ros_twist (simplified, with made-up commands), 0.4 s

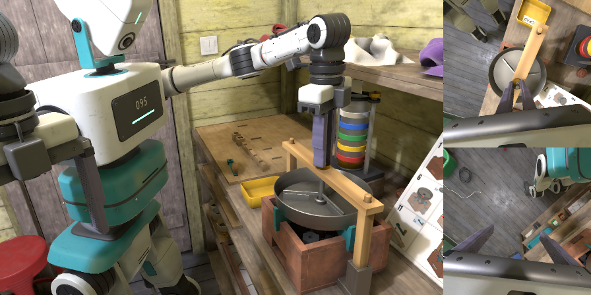R 237 -400 1137, 0 0 -100, 34 94 0, 128. L 556 19 1094, 1 0 -100, 46 89 0, 18. Base. Camera 557 -632 1403, -30 87 -40, 95 30 -7

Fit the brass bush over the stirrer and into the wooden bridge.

right_twist: {linear: {x: 0.000, y: 0.000, z: 0.000}, angular: {x: 0.00, y: 0.00, z: 0.00}}
right_gripper: {position: 0.128}
left_twist: {linear: {x: -0.005, y: -0.001, z: 0.103}, angular: {x: 0.00, y: -0.04, z: 0.00}}
left_gripper: {position: 0.042}
cmd_vel: {linear: {x: 0.000, y: 0.000}, angular: {z: 0.000}}
